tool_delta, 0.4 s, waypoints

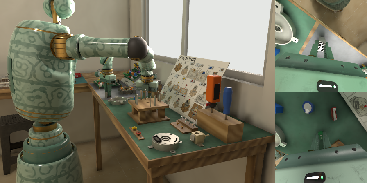R 47 366 1211, -1 100 0, 96 1 -28, 13. L -187 359 1413, 0 100 1, -65 0 76, 19. Base. Camera 389, 0 24 97, 100 1 0

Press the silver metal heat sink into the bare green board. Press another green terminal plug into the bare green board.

R550474461500500500487 L452552467500500540481 B500500500
